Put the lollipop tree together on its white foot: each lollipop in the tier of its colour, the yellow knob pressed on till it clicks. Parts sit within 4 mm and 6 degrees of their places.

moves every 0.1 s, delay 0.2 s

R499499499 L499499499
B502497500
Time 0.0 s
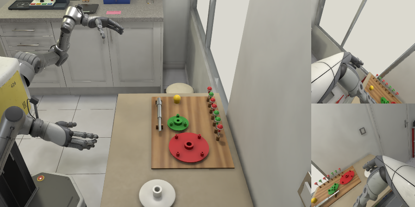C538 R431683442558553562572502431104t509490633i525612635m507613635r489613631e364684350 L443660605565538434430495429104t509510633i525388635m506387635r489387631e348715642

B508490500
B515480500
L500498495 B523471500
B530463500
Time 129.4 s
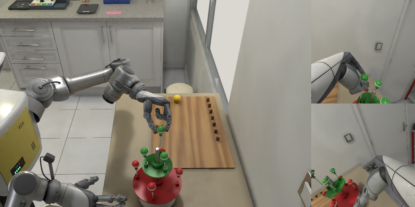C538 R461683380558553562572502431104t509490633i525612635m507613635r489613631e394684288 L501667425514565425403523501010t515468634i516432635m507451567r489454560e457681543

L499502501t499484496
Lt499484496
Lt499484496
Lt499485495
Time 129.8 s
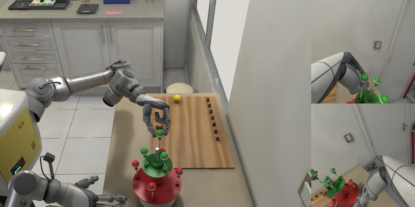C538 R461683380558553562572502431104t509490633i525612635m507613635r489613631e394684288 L501669425514565425403523502010t515468634i516432635m507451567r489454560e457683543

Lt499484495
Lt499484495
L498499502t499485496
Lt499485496
Lt499485496
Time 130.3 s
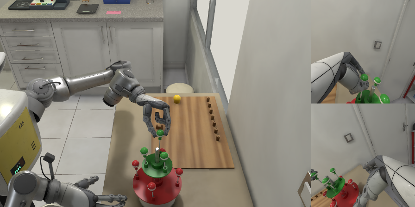C538 R461683380558553562572502431104t509490633i525612635m507613635r489613631e394684288 L501669425514565425403523502010t515468634i516432635m507451567r489454560e457683543

L499500501t499484496
Lt499484495
Lt499484495
L499499500500500498500t499484495
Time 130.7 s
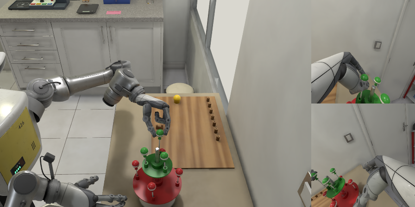C538 R461683380558553562572502431104t509490633i525612635m507613635r489613631e394684288 L501669426514565425403523502010t515468634i516432635m507451567r489454560e457683543

L500500499500500496500t499485495
Lt499485496
Lt499485496
L499499500500500499500t499485496
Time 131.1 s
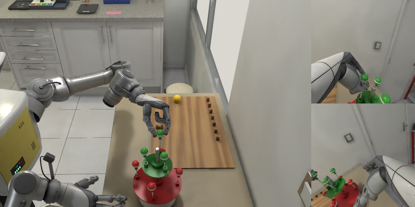C538 R461683380558553562572502431104t509490633i525612635m507613635r489613631e394684288 L502669425516564425404526502010t515468634i516432635m507451567r489454560e457684543

Lt499484496
Lt499484496
Lt499484495
L499504501t499484495
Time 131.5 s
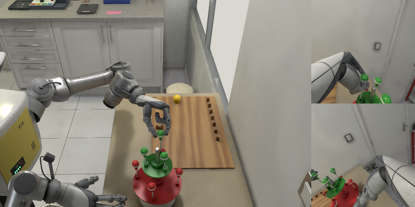C538 R461683380558553562572502431104t509490633i525612635m507613635r489613631e394684288 L502669425516564425404527502010t515468634i516432635m507451567r489454560e457684543

L498508500t498484495
L498510500t498485495
L499511500t498485495
L499512501t498485495
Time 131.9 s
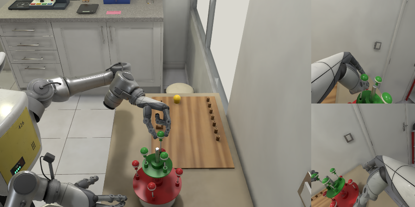C538 R461683380558553562572502431104t509490633i525612635m507613635r489613631e394684288 L502672425516564425404527502010t515468634i516432635m507451567r489454560e456687543

L499511501t498484496
L499508500t498484496
L499503500t498484496
Lt498484495
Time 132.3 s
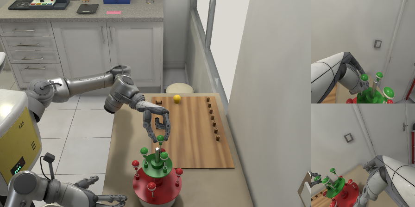C538 R461683380558553562572502431104t509490633i525612635m507613635r489613631e394684288 L502677425516564425404527502010t515468634i516432635m507451567r489454560e456690543

Lt498484495
Lt498484495
Lt498488497i502513497
Lt499495499i501505499
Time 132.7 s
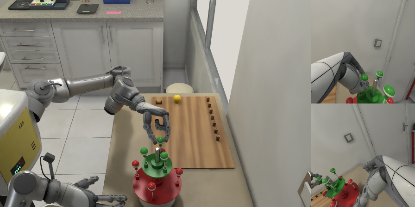C538 R461683380558553562572502431104t509490633i525612635m507613635r489613631e394684288 L502677425516564425404527502010t515468634i516432635m507451567r489454560e456691543

Lt500501500i500500499
Li500500499
Lt500501500i500499500
hold
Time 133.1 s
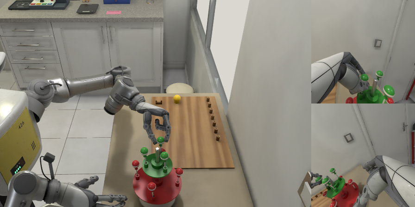C538 R461683380558553562572502431104t509490633i525612635m507613635r489613631e394684288 L502677425516564425404527502013t515470634i516430635m507452567r489454560e456690543

Lt500502500i500498500
Lt499506500i500494500m500501503r500501503
Lt499509500i500490500m500502507r500501506
Lt499508500i500491500m500502508r500501506
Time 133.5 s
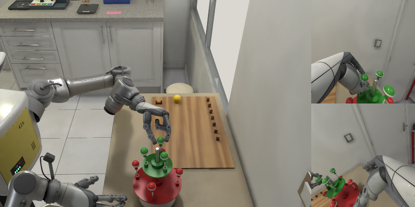C538 R461683380558553562572502431104t509490633i525612635m507613635r489613631e394684288 L502677425516564425404527502017t515473634i516427635m507452568r489454561e456690543

Lt499505500m499500507r500501506
Lm499499505r500501505
Li500499500m500499504r500501504
hold
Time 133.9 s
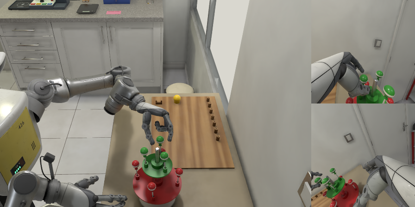C538 R461683380558553562572502431104t509490633i525612635m507613635r489613631e394684288 L502677425516564425404527502028t513480634i516418635m507453578r489456569e456690543

L499498501m500500501
L497491507
L496481514
L494472523e488474521
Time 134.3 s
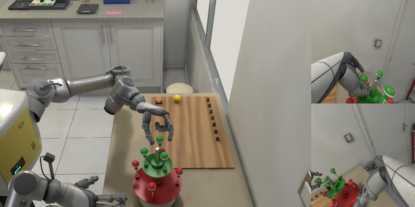C538 R462683380558553562572502431104t509490633i525612635m507613635r489613631e394684288 L502676426516564425404527502029t513481634i516418635m507453580r489456571e455689544

L494469530500499500500
L497483540499495501500
L501502549499492502500
L504515554498490503500
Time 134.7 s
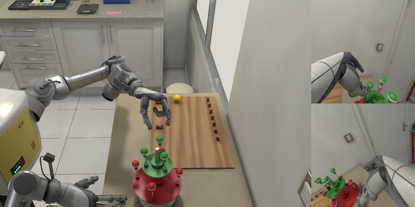C538 R461683380558553562572502431104t509490633i525612635m507613635r489613631e394684288 L500666439518564425404527499029t513481634i516418635m507453580r489456571e448679555

L505520554498489503500e456498536
L505521553499488502500e457496531
L505521551499489502500e458493527
L505522551498489502500
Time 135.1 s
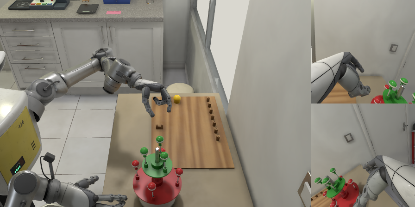C538 R461683380558553562572502431104t509490633i525612635m507613635r489613631e394684288 L503674462528563427404523483029t513481634i516418635m507453580r489456571e429678571

L505522552498489503500
L505521553499489503500
L505521552499488502500
L505522552499488502500
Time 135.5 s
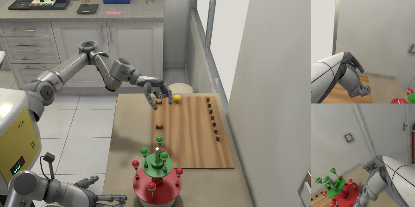C538 R461683380558553562572502431104t509490633i525612635m507613635r489613631e394684288 L506683484536562431407518468029t513481634i516418635m507453580r489456571e410673580

L505522552498488503500
L505522553498488503500e475515508
L505522553499488502500e478516506
L505521553499489502500
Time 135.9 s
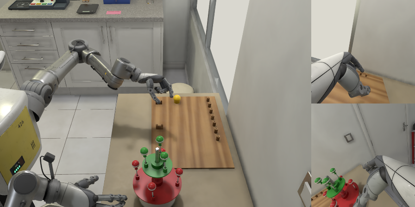C538 R461683380558553562572502431104t509490633i525612635m507613635r489613631e394684288 L509692506545562436413514452029t513481634i516418635m507453580r489456571e397677584

L506521552498489503500
L506521552498488503500
L505521552499488502500e486516501
L505521552499488502500e489514500
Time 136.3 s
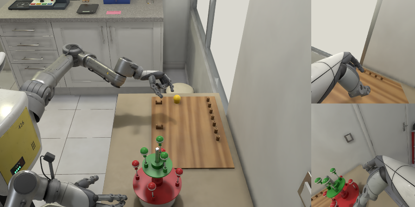C538 R461682380558553562572502431104t509490633i525612635m507613635r489613631e394685288 L512701529553562442422509439029t513481634i516418635m507453580r489456571e388685586

L505521551499488502500e490513500
L505522551498488503500
L506522550498488503500
L510528542499487502500
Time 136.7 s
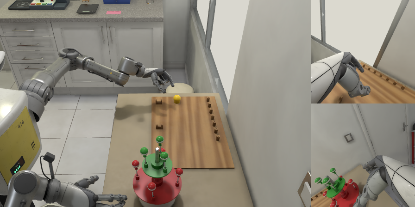C538 R461683380558553562572502431104t509490633i525612635m507613635r489613631e394684288 L515711552559563450433505426029t513481634i516418635m507453580r489456571e383689586

L514534531499487502500
L515533515499489502500e519528491
L513527501499491502500e518523491
L507515495e513517493
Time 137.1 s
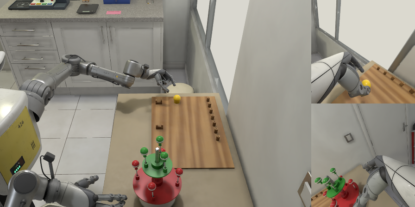C538 R462683380558553562572502431104t509490633i525612635m507613635r489613631e394684288 L521724566565564459446501416029t513481634i516418635m507453580r489456571e387700584

Le506508497
hold
hold
hold
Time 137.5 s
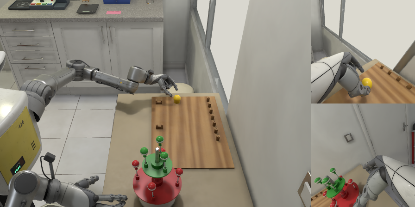C538 R461683380558553562572502431104t509490633i525612635m507613635r489613631e394684288 L523728565566564462450500414029t513481634i516418635m507453580r489456571e390704582

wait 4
Lt500501500i500499501m500500501
Lt499506501i501492502m500500511
Lt497516501i504484501m499490532
Lt496524500i508476499m499460549
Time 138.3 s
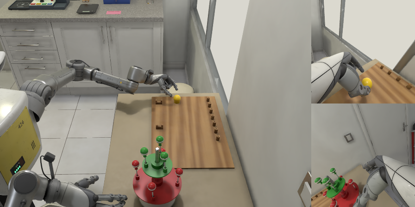C538 R462683380558553562572502431104t509490633i525612635m507613635r489613631e394684288 L523728565566565462450500414032t513483634i517414636m507453583r489456571e390704582

Lt497522498m501444541
Li505488498m501454520
Lm501471503
hold
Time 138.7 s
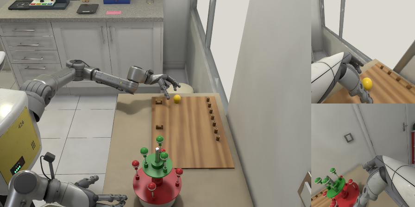C538 R462683380558553562572502431104t509490633i525612635m507613635r489613631e394684288 L523728565566564462450500414097t509508634i525390635m506400636r489456571e390704582

hold
L501502498t501496501i500505501m500504500
L503506496t501493501i500509501m500509500
L504508496t502490500i500511500m500511499
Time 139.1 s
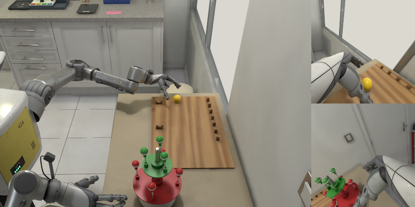C538 R461683380558553562572502431104t509490633i525612635m507613635r489613631e394684288 L523729565566564462450500414103t509509633i526389635m507389636r489456571e390704582

L505507497t502490500i500510500m500511500
L504507497t502491500i500509500m500510500
L503508497t502491500i500510500m500510500
L504508497t502490500i500510500m500511500
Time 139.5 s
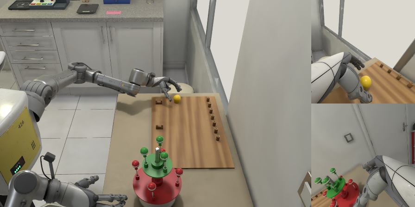C538 R462683380558553562572502431104t509490633i525612635m507613635r489613631e394684288 L526733564566565461450500414076t511496634i526404636m507404635r489456571e392708580

L504507496t502490500i500510500m500510500
L502504497t501491500i500504500m500505500
Lt500497500i500504500m500503500
Lt500497500
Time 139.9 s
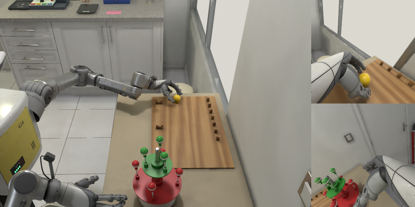C538 R462683380558553562572502431104t509490633i525612635m507613635r489613631e394684288 L528736563566565461450500414052t513484634i525415636m507416635r489456571e394711579

Li500503500m500503500
Lt500499500i500501500m500501500
Lt500499500
Lt500497500i500504500m500503500
Lt501495500i500506500m500505500
Li500506500m500505500
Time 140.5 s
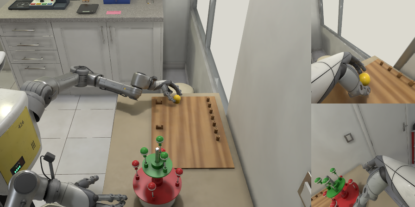C538 R462683380558553562572502431104t509490633i525612635m507613635r489613631e394684288 L528736563566565462450500414045t513481634i525419636m507419635r489456571e394711579

Lt501496500i500506500m500505500
Lt501496500i500506500m500505500
Lt500501500i500507500m500500499
Lt500499500i500502500m500501500
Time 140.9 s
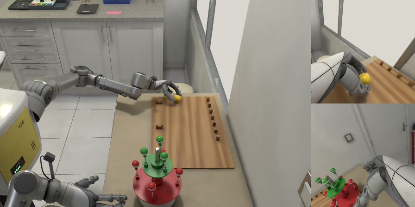C538 R462683380558553562572502431104t509490633i525612635m507613635r489613631e394684288 L528736563566564462450500414035t514477634i526427636m507424636r489456571e394711579

Lt501489498i499505498m500505498r500500499
Lt502478495i499508497m500510497r500500497
Lt502480495i499509497
L498493499t502480495r500500497
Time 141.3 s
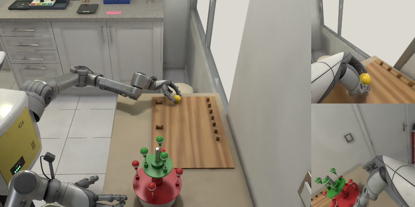C538 R462683380558553562572502431104t509490633i525612635m507613635r489613631e394684288 L528736563566565462450500414033t514476634i526429636m507425635r489456570e394711579

L498484499t502481495i498510497m499510497r500500497e502488504
L498474494500501500500t502480495r500500497e503480506
L496465484500504500500t502480495r500499497e503475507
L494462472500508500500t502479495m500510497r500499497e504472507
